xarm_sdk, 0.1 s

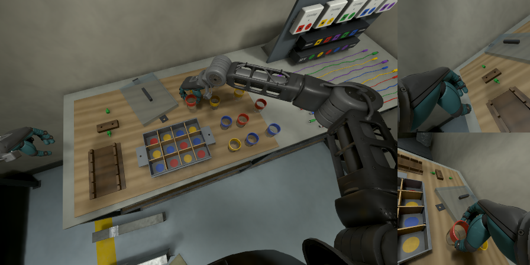R 619 -128 135, 1 0 -100, 72 70 0, 44, tips 15 18 124, 23 77 125, 6 77 125, -10 42 57. L 547 419 200, 0 0 -100, -100 1 0, 27, tips 15 -26 124, 23 -68 125, 6 -68 125, -10 -40 66. Base. Camera 216 -20 697, 38 -14 -91, -33 -94 0
right.set_servo_cartesian([618.9, -127.7, 135.5, 179.7, 0.4, 134.1])
right.set_gripper_position(393)
right.move_thumb(15.0, 17.5, 124.3)
right.move_index(23.4, 76.9, 125.2)
right.move_middle(6.4, 76.8, 125.2)
right.move_ring(-10.0, 41.5, 57.1)
left.set_servo_cartesian([546.6, 419.4, 200.4, 179.9, 0.0, -90.5])
left.set_gripper_position(241)
left.move_thumb(14.7, -25.7, 124.2)
left.move_index(23.4, -67.7, 125.0)
left.move_middle(6.2, -68.1, 125.1)
left.move_ring(-10.1, -40.1, 65.9)
base.move(0.0, 0.0, 0.0)

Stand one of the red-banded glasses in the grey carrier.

right.set_servo_cartesian([602.2, -87.8, 158.5, 179.9, 0.3, 134.2])
right.set_gripper_position(261)
right.move_thumb(15.8, 31.2, 121.9)
right.move_index(22.6, 69.8, 124.2)
right.move_middle(6.4, 69.7, 123.1)
right.move_ring(-9.9, 41.7, 56.6)
left.set_servo_cartesian([546.4, 419.8, 200.3, 179.9, 0.0, -90.5])
left.set_gripper_position(243)
left.move_thumb(14.8, -25.4, 124.3)
left.move_ring(-10.2, -40.1, 66.0)
base.move(0.0, 0.1, 0.0)
